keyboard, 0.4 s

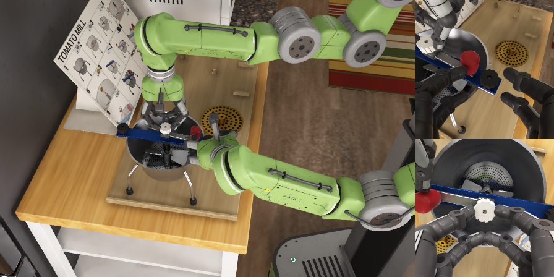R -100 805 750, 0 100 0, -100 0 -2, 21, tips 18 -18 146, 18 19 146, -18 6 142, -18 -5 142. L 2 820 693, -21 60 77, 96 0 27, 44, tips 18 30 146, 18 -30 146, -18 -30 146, -18 30 146. Base. Camera 1003, 0 76 65, 100 0 0

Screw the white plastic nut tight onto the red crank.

R> d7 s2 e24 x13 thumb 0 -16 7 index 0 22 10 middle 0 9 5 ring 0 -10 5 L> x1
